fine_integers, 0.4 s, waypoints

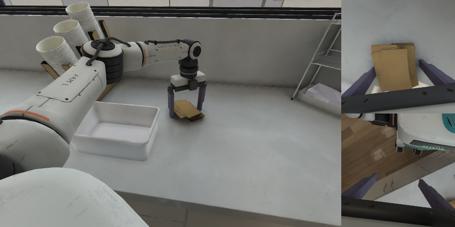R 273 -135 358, 0 0 -100, 0 100 0, 128. L 587 422 12, 0 0 -100, 94 -35 0, 127. Base. Head 45 36. Camera 131 62 413, 57 57 -58, 71 -71 0
27302,-13533,35768,-5,31407,3,12800,58672,42212,1202,25811,17900,-11,12738,0,0,0,7858,6238

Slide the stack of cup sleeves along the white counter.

27349,-13511,35751,-4,31413,-3,12800,58628,42269,1032,25817,17906,-21,10000,-15,-7,1,7856,6238
